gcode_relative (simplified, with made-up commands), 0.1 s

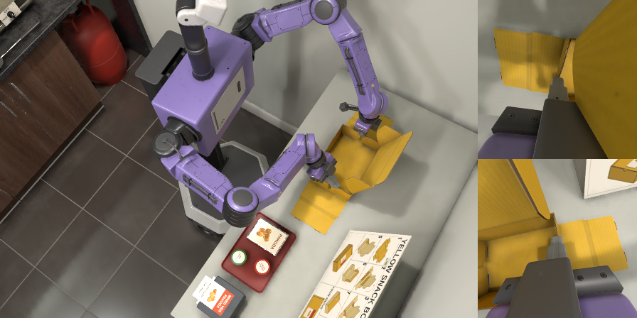R 536 -15 78, 63 -7 -78, -11 -99 -1, 0. L 540 217 73, 2 0 -100, -8 -100 0, 0. Base. Camera 607 -582 1531, -26 31 -91, 87 50 -8

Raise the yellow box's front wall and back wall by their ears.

G4 P0
